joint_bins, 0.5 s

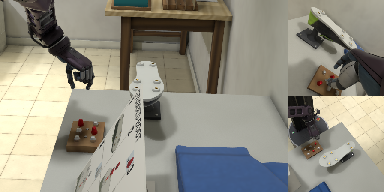R joints 110 33 -137 134 -143 69 -56, 426 -108 940, 0 0 -100, 99 -10 0, 17, tips 13 18 105, 13 60 105, 6 36 63, -8 33 56, -17 33 50. Torso joints 699. Base. Camera 583 -1344 1499, 2 90 -43, 100 0 4

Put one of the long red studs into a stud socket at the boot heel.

80 136 135 103 95 133 125 57 128 128 128 128 128 128 128 128 128 128 128 128 128 128 128 129 128 128 128
